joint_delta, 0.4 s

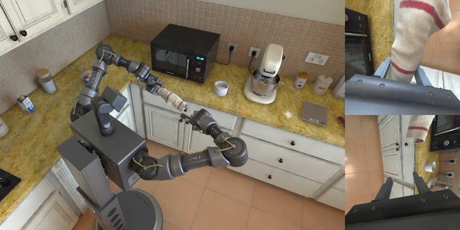R joints 123 51 -108 132 -53 -14 -130, 532 -204 400, 60 37 -71, 60 37 71, 55. L joints 126 21 -116 110 -67 -6 -91, 605 168 387, 55 2 -84, -84 -4 -55, 58. Torso joints 711. Base. Camera -287 -653 1398, 55 43 -72, 63 -78 2

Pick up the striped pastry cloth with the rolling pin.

R501499500501499499502500 L502502501503499499500490 B481502360
